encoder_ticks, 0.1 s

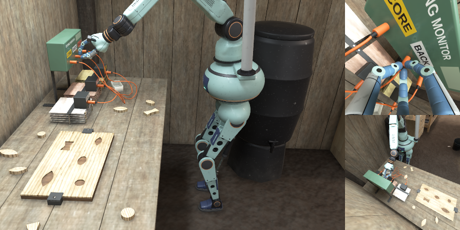R joints -22 38 89 85 -24 -8, 710 182 1047, 79 -10 -61, 20 -89 40, 6, tips 0 -9 148, 12 7 149, -8 7 147. Torso joints 310. Base. Camera 326 1684 1529, -3 -88 -47, -100 2 3
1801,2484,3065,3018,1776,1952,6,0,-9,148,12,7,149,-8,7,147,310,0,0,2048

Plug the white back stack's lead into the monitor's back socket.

1801,2484,3065,3019,1775,1951,31,0,-30,146,25,13,145,-26,14,146,310,0,0,2048
